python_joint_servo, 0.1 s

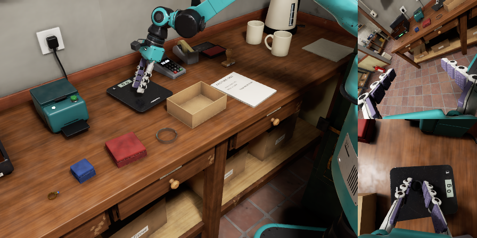R joints 19 62 129 23 76 120, 753 -329 66, 36 27 -89, 61 -79 0, 30. L joints 90 21 159 60 111 51, 236 431 243, 81 -36 -47, -56 -72 -41, 116. Torso joints 191. Camera 476 630 674, 11 -78 -62, -99 -12 -2
right.servo_j([0.338, 1.088, 2.251, 0.402, 1.319, 2.100])
right.gripper.move(0.030)
left.servo_j([1.576, 0.365, 2.770, 1.045, 1.945, 0.885])
left.gripper.move(0.116)
torso.move(0.191)

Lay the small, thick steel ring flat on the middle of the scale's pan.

right.servo_j([0.361, 1.122, 2.278, 0.398, 1.315, 2.112])
right.gripper.move(0.000)
